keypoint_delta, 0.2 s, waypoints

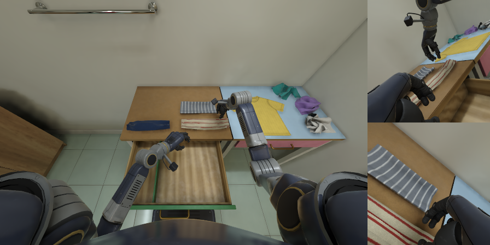R 224 589 481, -3 99 -10, -1 10 100, 27, tips 15 26 124, 24 68 126, 6 68 125, -10 41 66, -21 39 59. L 6 603 290, 40 88 24, -50 43 -75, 27, tips 15 -26 124, 24 -68 125, 6 -67 125, -10 -40 66, -21 -39 60. Base. Head 0 54. Camera 1448, 0 82 58, 100 0 0

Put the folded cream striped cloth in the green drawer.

R507502500500501499500500508t500499500i500500500m500500500r500500499l500500500 L513490535480505497477511503i499501500m500500500r500500500l500500500 B500500500 E499500
